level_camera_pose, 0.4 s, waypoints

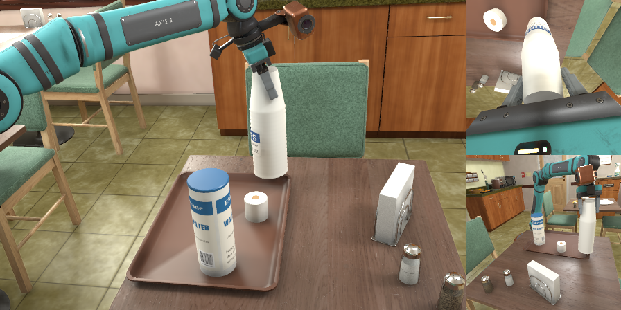R 57 416 1074, 32 95 4, -14 0 99, 69. Camera 1438, -4 49 87, 100 8 0
R514604518532595504486500599069

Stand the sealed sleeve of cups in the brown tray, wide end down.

R487604512531595504486500599067
